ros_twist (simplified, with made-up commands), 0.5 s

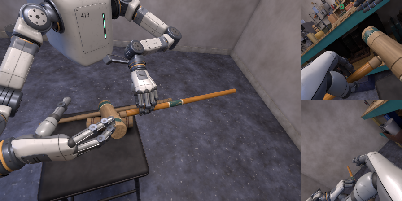R 447 -263 957, -29 96 -1, 96 29 0, 96, tips 15 -12 123, 21 106 124, 4 106 125, -12 107 122, -28 105 102. L 447 -76 806, 37 -25 -90, -80 40 -44, 17, tips 16 -33 124, 21 -64 125, 5 -64 125, -12 -63 121, -27 -60 109. Camera 671 -355 1245, -38 56 -73, 75 66 12

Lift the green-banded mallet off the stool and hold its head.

right_twist: {linear: {x: 0.000, y: 0.000, z: 0.000}, angular: {x: 0.00, y: 0.00, z: 0.00}}
right_gripper: {position: 0.096}
right_thumb: {thumb_x: 0.000, thumb_y: 0.000, thumb_z: 0.000}
right_index: {index_x: 0.000, index_y: 0.000, index_z: 0.000}
right_middle: {middle_x: 0.000, middle_y: 0.000, middle_z: 0.000}
right_ring: {ring_x: 0.000, ring_y: 0.000, ring_z: 0.000}
right_little: {little_x: 0.000, little_y: 0.000, little_z: 0.000}
left_twist: {linear: {x: 0.039, y: 0.109, z: 0.117}, angular: {x: -0.21, y: -0.55, z: 0.08}}
left_gripper: {position: 0.002}
left_thumb: {thumb_x: 0.000, thumb_y: 0.000, thumb_z: 0.000}
left_index: {index_x: 0.000, index_y: 0.000, index_z: 0.000}
left_middle: {middle_x: 0.000, middle_y: 0.000, middle_z: 0.000}
left_ring: {ring_x: 0.000, ring_y: 0.000, ring_z: 0.000}
left_little: {little_x: 0.000, little_y: 0.000, little_z: 0.000}
